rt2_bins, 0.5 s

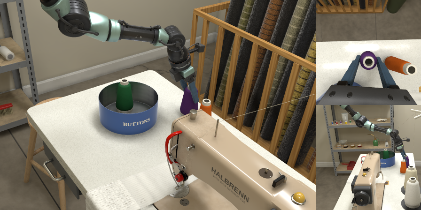R 497 341 77, 29 23 -93, 62 -79 0, 48. Camera 509 -730 758, -9 82 -56, 99 15 5

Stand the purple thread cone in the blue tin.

0 109 119 199 127 129 134 134
